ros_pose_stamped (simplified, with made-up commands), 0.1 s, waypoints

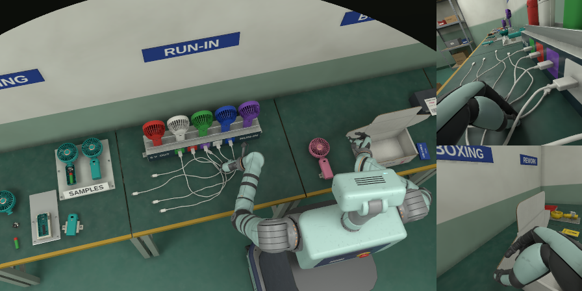R 392 -248 255, 75 25 -62, 31 -95 -1, 14, tips 13 21 105, 13 58 105, 6 37 62. L 478 286 13, 48 14 -87, 28 -96 0, 0, tips 13 -34 105, 14 -44 105, 5 -37 62. Base. Camera -229 516 1894, 39 -11 -91, -23 -97 2
right_pose: {position: {x: 0.3916, y: -0.2485, z: 0.2549}, orientation: {x: -0.888, y: -0.141, z: -0.432, w: 0.072}}
right_gripper: {position: 0.0139}
right_thumb: {thumb_x: 0.0129, thumb_y: 0.0211, thumb_z: 0.1048}
right_index: {index_x: 0.0131, index_y: 0.0582, index_z: 0.1049}
right_middle: {middle_x: 0.0056, middle_y: 0.0369, middle_z: 0.0619}
left_pose: {position: {x: 0.4780, y: 0.2861, z: 0.0129}, orientation: {x: -0.956, y: -0.136, z: -0.257, w: 0.036}}
left_gripper: {position: 0.0000}
left_thumb: {thumb_x: 0.0131, thumb_y: -0.0339, thumb_z: 0.1053}
left_index: {index_x: 0.0143, index_y: -0.0438, index_z: 0.1053}
left_middle: {middle_x: 0.0050, middle_y: -0.0367, middle_z: 0.0621}
base: {forward: 0.0000, left: 0.0000, turn_left: 0.000}

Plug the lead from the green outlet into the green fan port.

right_pose: {position: {x: 0.3918, y: -0.2474, z: 0.2552}, orientation: {x: -0.888, y: -0.141, z: -0.431, w: 0.071}}
right_gripper: {position: 0.0147}
right_thumb: {thumb_x: 0.0130, thumb_y: 0.0211, thumb_z: 0.1049}
right_index: {index_x: 0.0130, index_y: 0.0581, index_z: 0.1049}
right_middle: {middle_x: 0.0055, middle_y: 0.0372, middle_z: 0.0611}
left_pose: {position: {x: 0.4752, y: 0.2852, z: 0.0262}, orientation: {x: -0.955, y: -0.139, z: -0.258, w: 0.034}}
left_gripper: {position: 0.0087}
left_thumb: {thumb_x: 0.0121, thumb_y: -0.0238, thumb_z: 0.1033}
left_index: {index_x: 0.0123, index_y: -0.0558, index_z: 0.1033}
left_middle: {middle_x: 0.0050, middle_y: -0.0367, middle_z: 0.0617}
base: {forward: -0.0001, left: -0.0005, turn_left: 0.000}
